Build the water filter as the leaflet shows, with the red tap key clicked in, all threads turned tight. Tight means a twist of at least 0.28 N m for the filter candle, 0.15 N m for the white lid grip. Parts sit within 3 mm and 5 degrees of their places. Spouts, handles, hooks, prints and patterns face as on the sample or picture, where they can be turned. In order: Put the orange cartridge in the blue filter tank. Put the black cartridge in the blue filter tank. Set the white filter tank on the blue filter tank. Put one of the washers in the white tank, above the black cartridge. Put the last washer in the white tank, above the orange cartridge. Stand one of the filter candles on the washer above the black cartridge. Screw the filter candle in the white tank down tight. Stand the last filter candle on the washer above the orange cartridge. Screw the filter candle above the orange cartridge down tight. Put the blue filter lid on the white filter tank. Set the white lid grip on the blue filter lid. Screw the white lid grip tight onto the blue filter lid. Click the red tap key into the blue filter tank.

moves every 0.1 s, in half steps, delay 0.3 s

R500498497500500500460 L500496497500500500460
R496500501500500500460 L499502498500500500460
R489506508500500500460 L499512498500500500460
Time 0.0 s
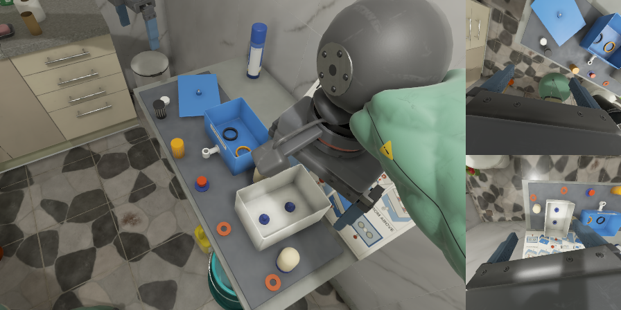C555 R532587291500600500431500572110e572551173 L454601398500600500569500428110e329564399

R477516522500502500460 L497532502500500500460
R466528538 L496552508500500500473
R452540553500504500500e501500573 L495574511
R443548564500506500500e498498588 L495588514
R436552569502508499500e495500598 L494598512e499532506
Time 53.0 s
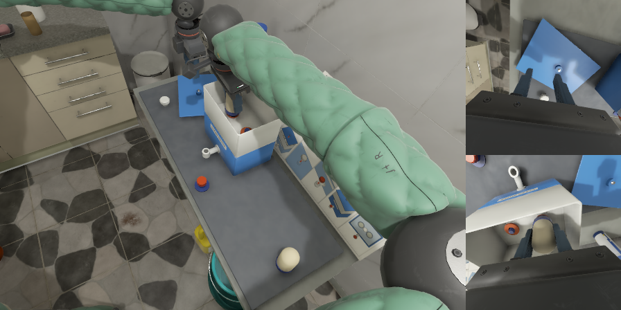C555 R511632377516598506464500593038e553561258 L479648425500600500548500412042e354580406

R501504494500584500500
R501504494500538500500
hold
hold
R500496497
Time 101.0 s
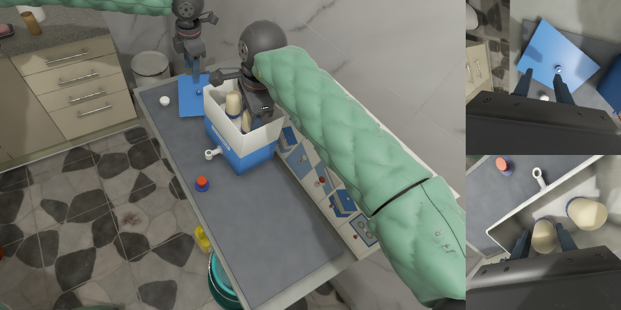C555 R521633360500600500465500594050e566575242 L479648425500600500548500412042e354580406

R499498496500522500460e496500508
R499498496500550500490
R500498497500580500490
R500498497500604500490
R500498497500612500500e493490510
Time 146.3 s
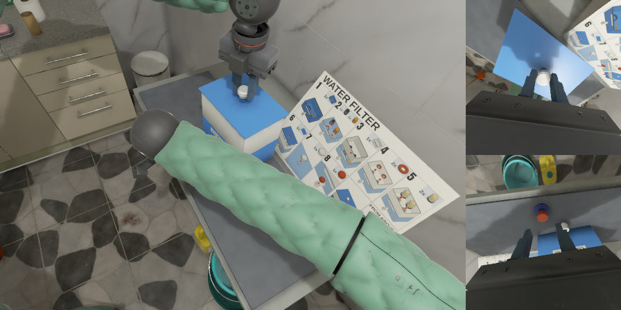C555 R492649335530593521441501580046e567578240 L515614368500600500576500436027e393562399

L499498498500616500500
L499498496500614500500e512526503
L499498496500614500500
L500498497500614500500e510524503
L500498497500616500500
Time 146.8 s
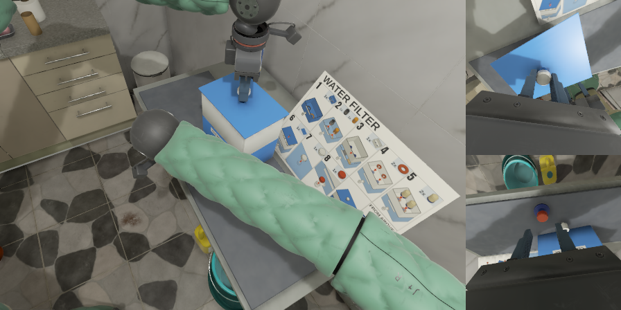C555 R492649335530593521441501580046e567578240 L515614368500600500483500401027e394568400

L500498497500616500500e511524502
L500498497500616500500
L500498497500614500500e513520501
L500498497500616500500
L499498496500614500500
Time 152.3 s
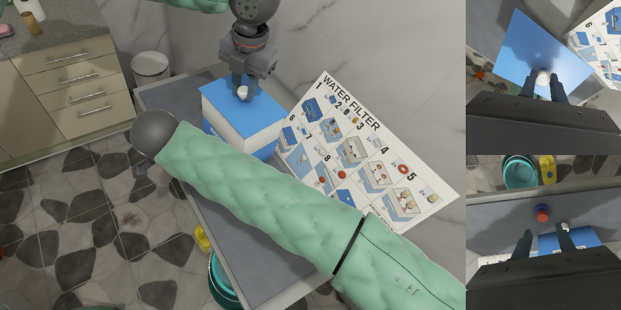C555 R492649335530593521441501580046e567578240 L515615368500600500577500437027e393563399

L500506497500616500500e511530505
L500506497500610500500
L500506497500586500500
L499506498500556500500e508518501
L499506498500542500500
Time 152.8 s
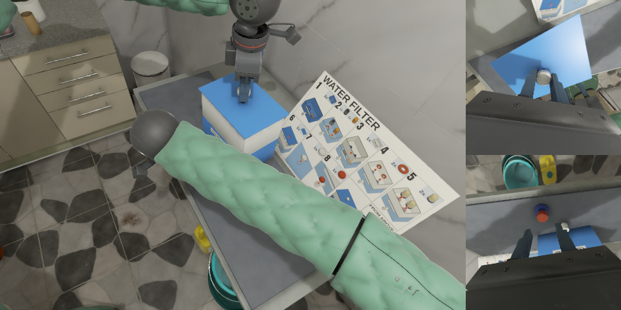C555 R492649335530593521441501580046e567578240 L515615368500600500484500401027e394568400

L499506498500538500500
L500506497500538500500
L500506497500542500500
L500506497500566500500e508516501
L499506498500596500500
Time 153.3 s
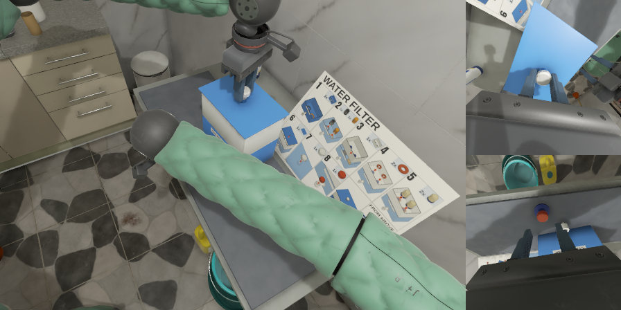C555 R492649335530593522441501580046e567578240 L515615368500600500437500422027e394571400

L499506498500612500500e510526503
L499506498500616500500
L499506498500614500500e511524502
L499504498500614500500
L500502497500616500500e513524501
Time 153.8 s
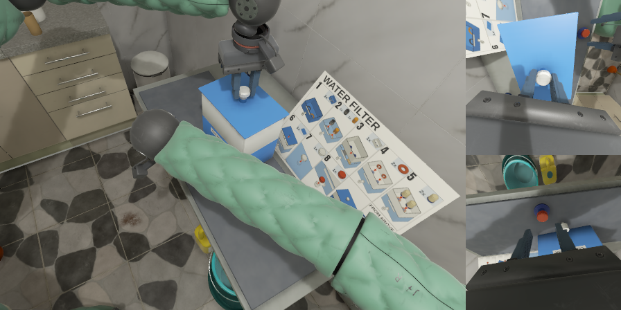C555 R492649335530593521441501580046e567578240 L515615368500600500402500483027e394573401

L500500497500616500500
L499498498500618500500e510518500
L498498497500612500500
L498496497500574500500
hold
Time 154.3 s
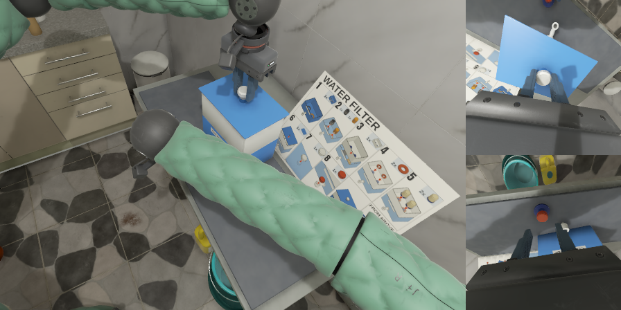C555 R492649335530593521441501580046e567578240 L515615368500600500435500576027e395578401

L500496497
hold
hold
hold
L500496497500498500512
L500496497500492500500
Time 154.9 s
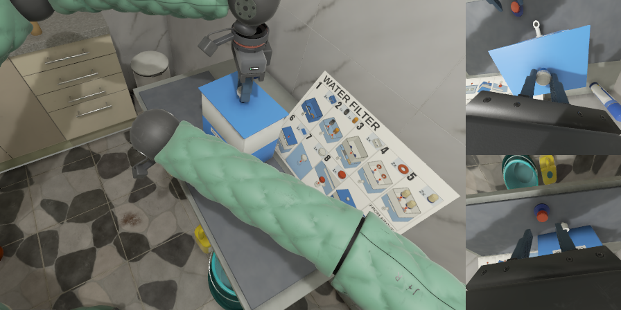C555 R492649335530593521441501580046e567578240 L515615368500600500483500599027e395579402

L500496497500466500500
L500498497501434502500e506496498
L500498497501408502500
L499496496500394500500e508492497
L499498496500388500500
L499496498500388500500e503492498
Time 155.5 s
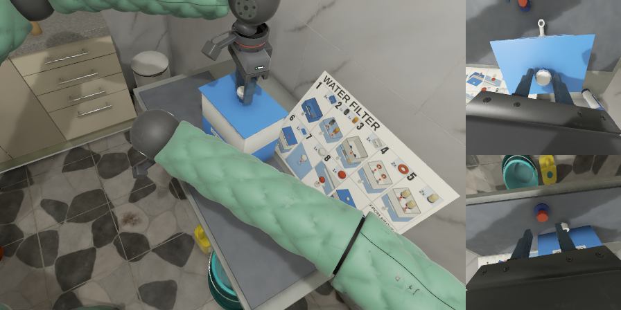C555 R492649335530593521441501580046e567578240 L515615368500600500460500591039e395578401

L499498498500388500500
L499496498500388500500e505488496
L500498497500384500500
L500496497501386502500
L499496496501388502500e509490496
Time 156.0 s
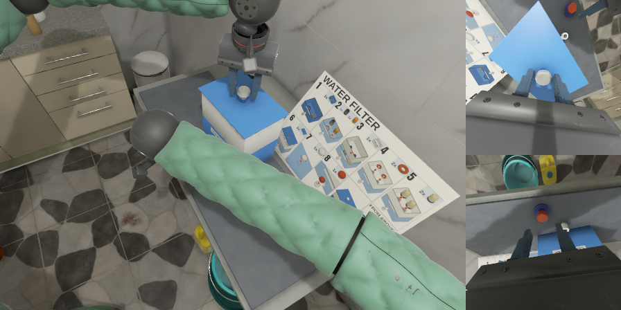C555 R492649335530593521441501580046e567578240 L515615368500600500401500517039e394575401

L499496496500386500500
L500496497500388500500e505488496
L500496497500386500500
L500496497500388500500e506486495
L500500497500388500500
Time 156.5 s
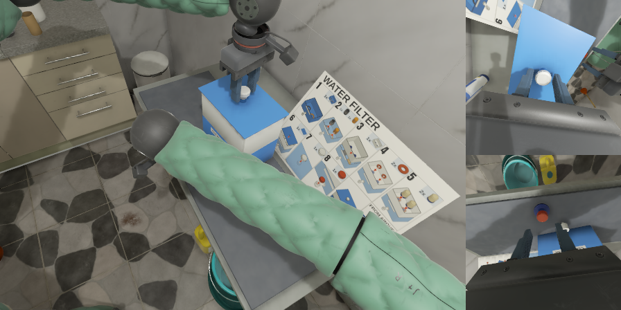C555 R492649335530593521441501580046e567578240 L515615368500600500434500425039e394570400

L500496497500386500500
L499496498500386500500e506486495
L499496498500386500500
L499496496500386500500e508484494
L499498496500386500500
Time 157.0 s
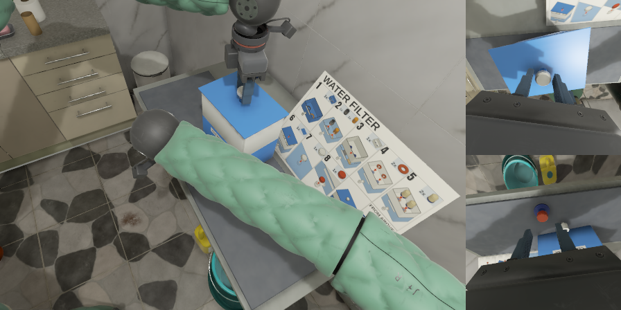C555 R492649335530593521441501580046e567578240 L515615368500600499530499405039e393566400

L500496497500388500500e510484493
L500496497500390500500
L500496497500386500500e509480491
L500498497500386500500
L500496497500396500461
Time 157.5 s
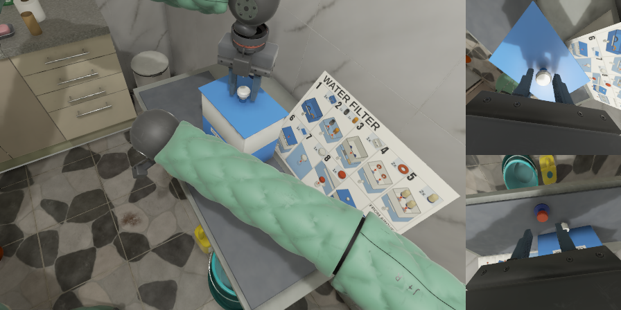C555 R492649335530593521441501580046e567578240 L515615368500600499597500476039e392560398

L499496496500436500500e511492495
L499498498500480500500
L500498497500522500500
L500500497500550500500
L500500497502580499500e512526506
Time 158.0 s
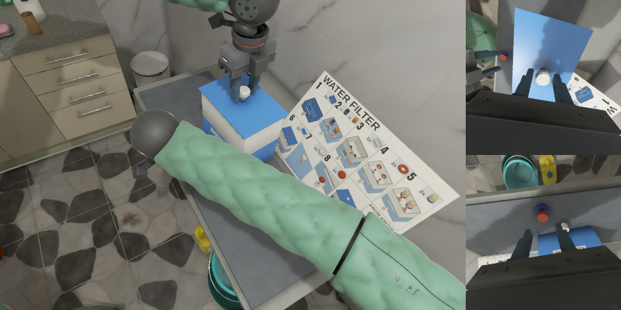C555 R492649335530593521441501580046e567578240 L515615368500600500579500561033e392554396

L500502497502602499500
L500504497500604500500
L500506497500596500500e512530506
L500506497500592500500
L500506497502592499500
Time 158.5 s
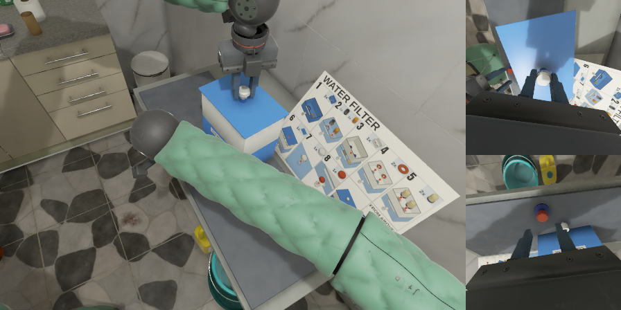C555 R492649335530593522441501580046e567578240 L515615368500600500599500514027e392557397

L500506497500592500500e514530505
L500506497500592500500
L500506497500590500500
L499506498500588500500e511528505
L500506497500566500500
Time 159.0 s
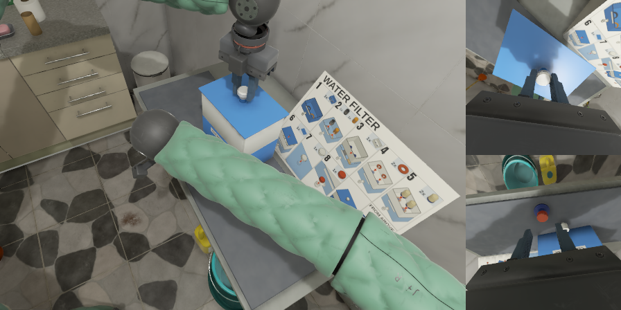C555 R492649335530593522441501580046e567578240 L515615368500600500581500442027e393563399

L500506497500544500500
L500506497500534500500
L499506498500532500500
L499506498500530500500
L500506497500534500500e508512501
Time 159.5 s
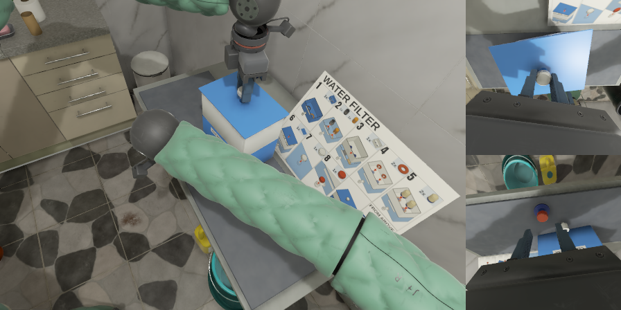C555 R492649335530593521441501580046e567578240 L515615368500600500522500402027e393566399

L500506497500554500500
L500506497500576500500
L499506498500588500500e510526503
L499506498500590500500
L499506498500592500500e511522502
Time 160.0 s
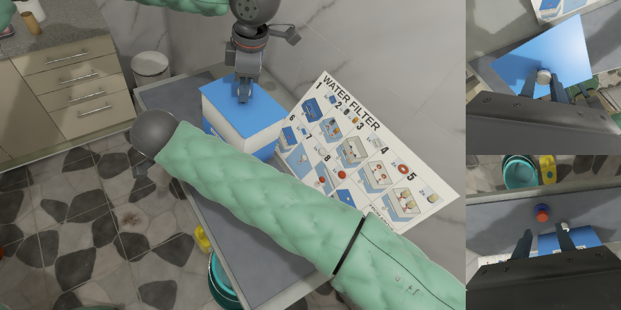C555 R492649335530593522441501580046e567578240 L515615368500600500487500401027e394568400

L500506497500588500500
L500498497500466500500
hold
hold
hold
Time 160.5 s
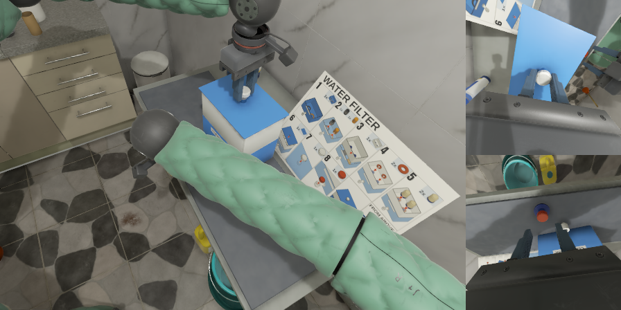C555 R492649335530593522441501580046e567578240 L515615368500600500421500439027e394571401

hold
R500506497 L499500498500502500500
R499518498 L499502498500504500500
R500532500 L500504497500512500500
R500540500503500500500 L500506497500518500500
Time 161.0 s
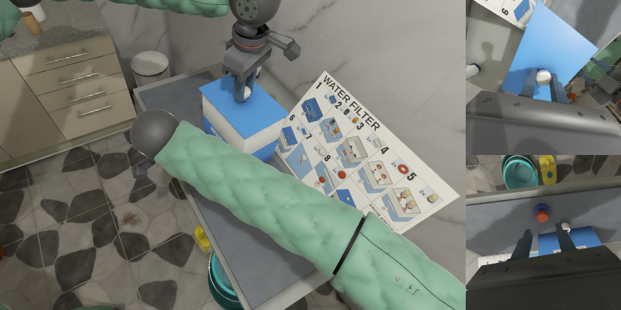C555 R492649335530593521441501580046e567578240 L515615368500600500441500419027e394571400

R502540499 L500508497500522500500e507508500
R500530497 L500510497500524500500
R499518498 L500510497500522500500
R499508498 L500510497500518500500
L500510497500512500500
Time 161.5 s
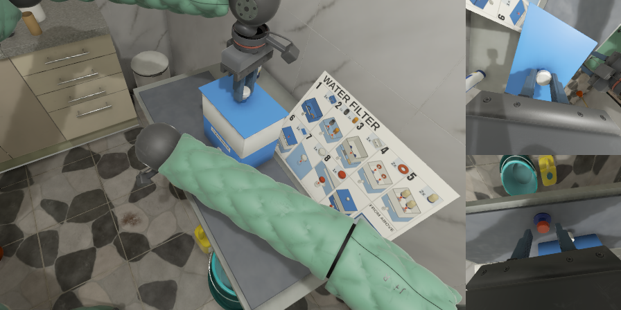C555 R492658335530593522441500580046e568583240 L515615368500600500431500428027e394571401

hold
hold
L500512497500502500500
L500512497500506500500
L500514497500512500500
R502498499 L500514497500516500500
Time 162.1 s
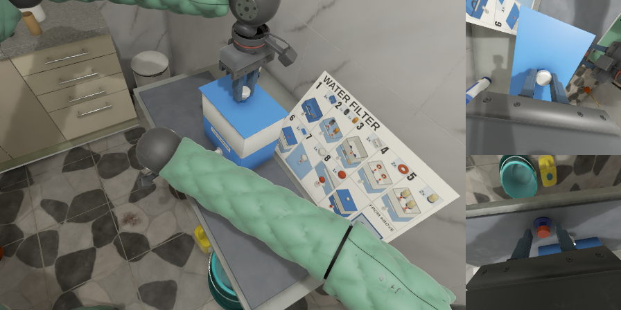C555 R492660335530593523441500580046e568585241 L515615368500600500424500435027e394572401

L500516497500512500500
hold
hold
R499498498500500500460
R499498498500500500460
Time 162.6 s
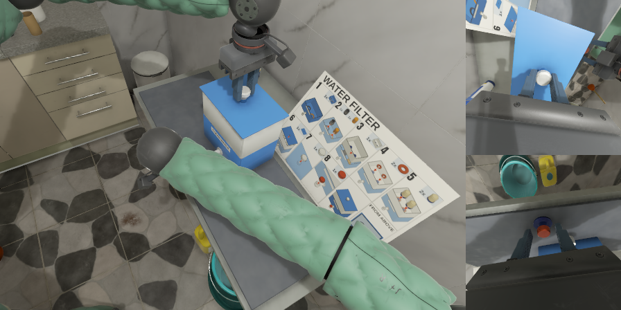C555 R492660335530593523441500580046e568585241 L515615368500600500419500441027e394572401

R499498498500500500460
R500496497500500500460
R500496497500500500477
hold
hold
R500488500
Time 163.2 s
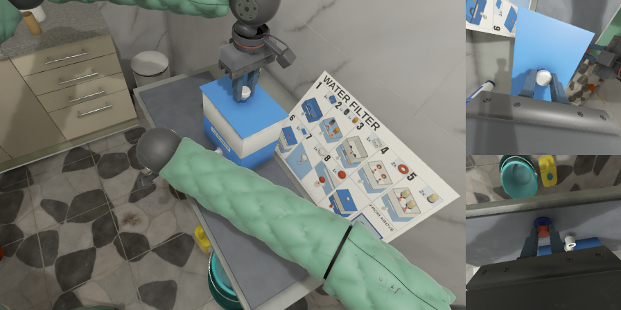C555 R492660335530593522441500580022e568585241 L515615368500600500419500441027e394572401

R500474500
R500452500
R500438507
R506438538
R512446571
R514462584
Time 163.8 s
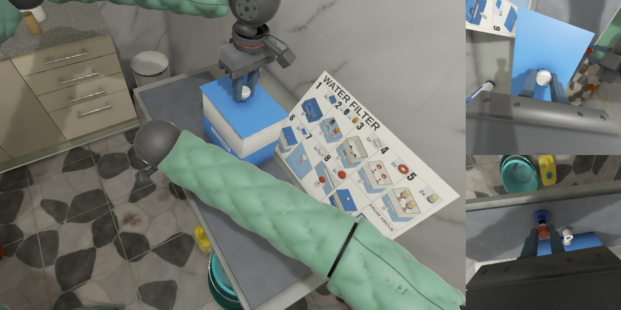C555 R492655335530593522441500580022e567582240 L515615368500600500419500441027e394572401

R512476578
R509498550
R503516525
R502520506
R500510500
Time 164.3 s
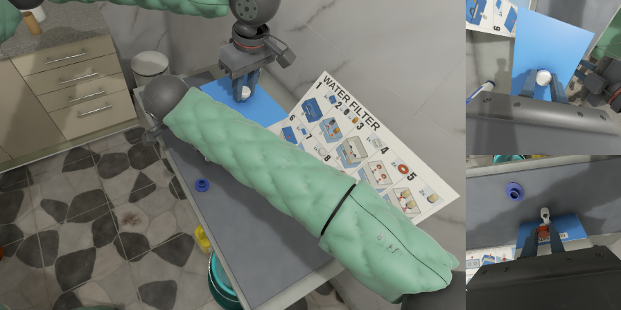C555 R495644353530593522441500581022e563577248 L515615368500600500419500441027e394572401

R500502497
hold
hold
hold
hold
